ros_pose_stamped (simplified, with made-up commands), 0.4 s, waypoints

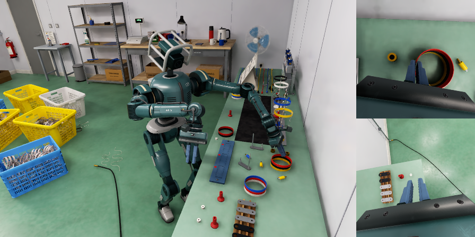R 630 -286 274, 30 -40 -87, -77 -64 2, 15. L 668 329 45, 46 19 -87, 39 -92 0, 5. Base. Camera 1265 -726 887, -75 46 -47, 55 83 -6
right_pose: {position: {x: 0.6297, y: -0.2864, z: 0.2745}, orientation: {x: 0.876, y: -0.406, z: 0.229, w: 0.120}}
right_gripper: {position: 0.0149}
left_pose: {position: {x: 0.6675, y: 0.3290, z: 0.0445}, orientation: {x: -0.947, y: -0.191, z: -0.253, w: 0.051}}
left_gripper: {position: 0.0050}
base: {forward: 0.0000, left: 0.0000, turn_left: 0.000}

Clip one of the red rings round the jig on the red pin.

right_pose: {position: {x: 0.6297, y: -0.2864, z: 0.2745}, orientation: {x: 0.876, y: -0.407, z: 0.229, w: 0.120}}
left_pose: {position: {x: 0.6675, y: 0.3292, z: 0.0446}, orientation: {x: -0.947, y: -0.191, z: -0.253, w: 0.051}}
left_gripper: {position: 0.0001}
